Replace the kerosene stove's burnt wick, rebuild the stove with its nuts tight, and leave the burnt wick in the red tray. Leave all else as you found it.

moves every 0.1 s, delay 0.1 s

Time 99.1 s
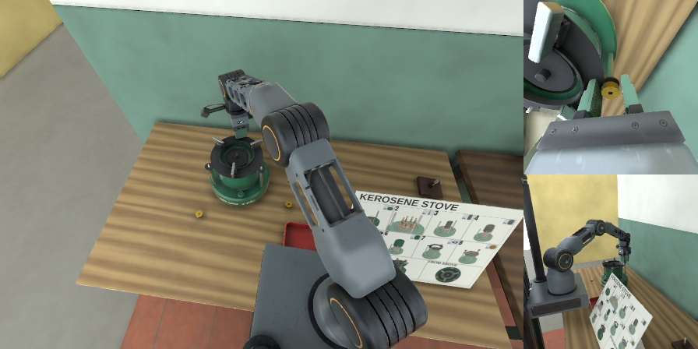C559 R477659392500600500482500598032e512582320 E509558

R500499500501558500500
R500500499501558500500
R501500500500559500500
R501500500500559500500
R500500500500558500500
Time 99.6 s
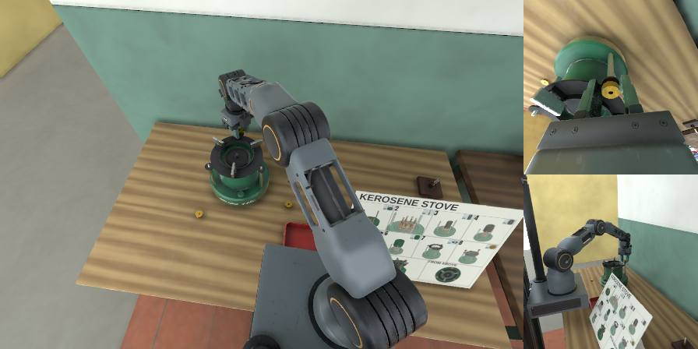C559 R477659392500600500581500559032e512581320 E509558

R499500500500558500500
R500500500500558499500
R500500500500558499500
R500500500501558500500
R500500500501558500500
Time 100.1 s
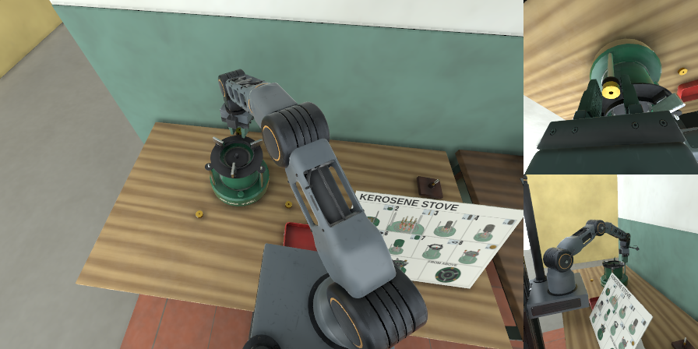C559 R477659392500600500589500454032e512582320 E509558

R501499500500558500500
R500500500500558500500
R500500500501558500500
R500500500501558499500
R500499500500557500500
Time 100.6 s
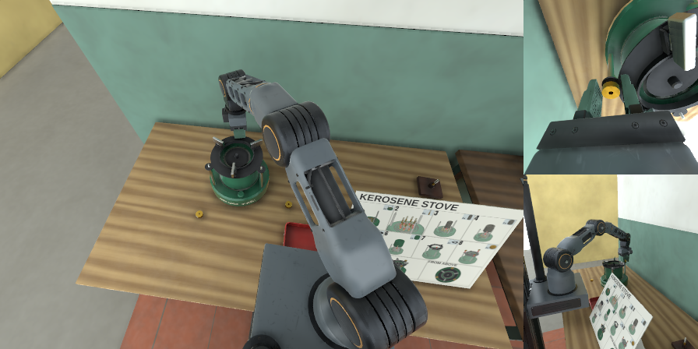C559 R477659392500600500487500401032e512581320 E509558

R500500500500550500500
R501500500500540500468
R500500499500523500500
R500500500500508500500
hold
